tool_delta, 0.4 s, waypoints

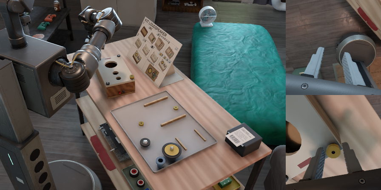R -277 976 1526, 0 100 0, -100 0 0, 34. L -693 840 1573, 0 100 0, 87 0 -50, 36. Base. Camera 1892, 0 64 77, 100 -1 0

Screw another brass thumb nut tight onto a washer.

R501498483500500500505 L500500500 B500500500
